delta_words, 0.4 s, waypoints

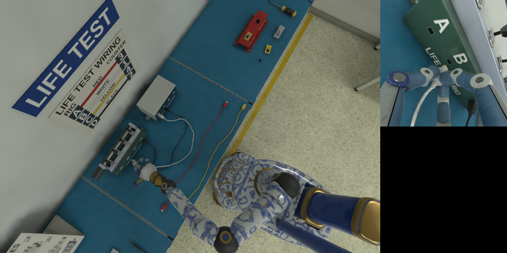R -283 1088 64, -74 48 46, 25 -44 86, 6, tips 0 -15 146, 2 1 140, -13 7 146. Base. Camera 1139, 0 97 23, 100 0 0

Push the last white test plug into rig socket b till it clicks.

R down 2 tipaway 0 close 6t499515492i500500501m514481487 B500500500
